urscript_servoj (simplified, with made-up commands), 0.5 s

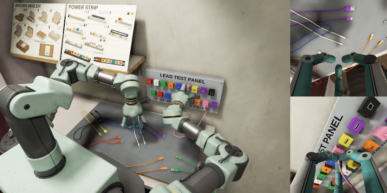R joints 77 22 -86 95 12 -72 -72, 725 -17 250, 98 21 -6, -6 -1 -100, 2, tips 0 -8 132, 8 5 132, -9 5 132. L joints 105 31 -105 109 -109 95 -31, 463 122 142, 0 0 -100, 21 -98 0, 19, tips 0 17 132, 15 -9 133, -15 -9 132. Torso joints 325. Base. Camera -73 -357 799, 66 50 -56, 57 -82 -6
right: servoj([1.3406, 0.3788, -1.4979, 1.6667, 0.2028, -1.2622, -1.2611])
right: rq_move(251)
right: set_thumb([0.000, -0.008, 0.132])
right: set_index([0.008, 0.005, 0.132])
right: set_middle([-0.009, 0.005, 0.132])
left: servoj([1.8342, 0.5369, -1.8296, 1.8969, -1.9002, 1.6602, -0.5427])
left: rq_move(221)
left: set_thumb([0.000, 0.017, 0.132])
left: set_index([0.015, -0.009, 0.133])
left: set_middle([-0.015, -0.009, 0.132])
set_torso([0.325])
set_base([0.000, 0.000, 0.0000])

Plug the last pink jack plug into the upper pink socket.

right: servoj([1.3564, 0.3452, -1.5087, 1.5623, 0.1813, -1.1782, -1.2717])
right: rq_move(249)
right: set_thumb([0.000, 0.004, 0.123])
right: set_index([-0.012, -0.005, 0.113])
right: set_middle([0.011, -0.004, 0.114])
left: servoj([1.8314, 0.5352, -1.8315, 1.8861, -1.8983, 1.6592, -0.5516])
